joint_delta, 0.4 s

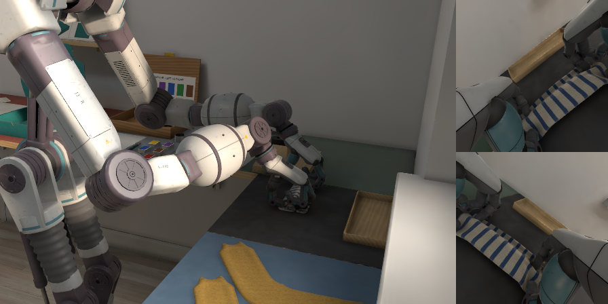R joints 39 12 -62 90 0 -79 66, 632 108 2, 1 1 -100, 100 -8 1, 15, tips 24 34 133, 26 83 135, 9 54 92. L joints 19 27 -13 93 33 -61 -7, 671 284 3, 1 0 -100, -94 33 -1, 14, tips 24 -34 134, 26 -83 136, 9 -54 92. Torso joints 568. Base. Camera 648 -1210 622, -14 93 -33, 99 16 3

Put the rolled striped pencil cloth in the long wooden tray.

R502501494494501506506499t500501500i500500500m500500500 L499498499494499507498501t500500499i500501500m500500500 B500500500
